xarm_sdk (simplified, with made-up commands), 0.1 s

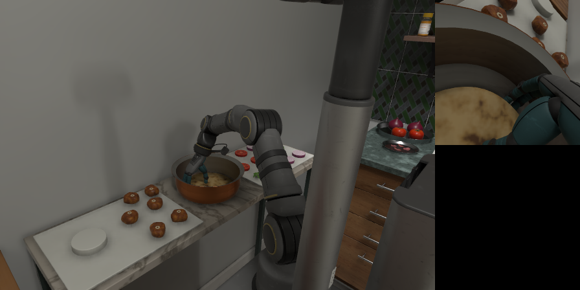R 508 -138 27, -5 -22 -97, 21 95 -22, 51, tips 12 8 105, 18 71 105, 4 71 105. Base. Camera -183 494 586, 63 -67 -40, -72 -70 2
arm.set_servo_cartesian([507.8, -138.0, 27.3, -167.1, -0.1, 167.5])
arm.set_gripper_position(539)
arm.move_thumb(12.1, 7.7, 104.6)
arm.move_index(17.9, 71.5, 105.1)
arm.move_middle(3.8, 71.3, 105.2)
base.move(0.0, 0.0, 0.0)

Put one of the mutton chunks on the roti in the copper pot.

arm.set_servo_cartesian([508.6, -135.6, 27.0, -169.4, -0.2, 167.6])
arm.set_gripper_position(626)
arm.move_thumb(13.2, 2.7, 104.6)
arm.move_index(17.9, 75.6, 105.1)
arm.move_middle(3.8, 75.3, 105.2)
base.move(0.1, 0.1, 0.0)
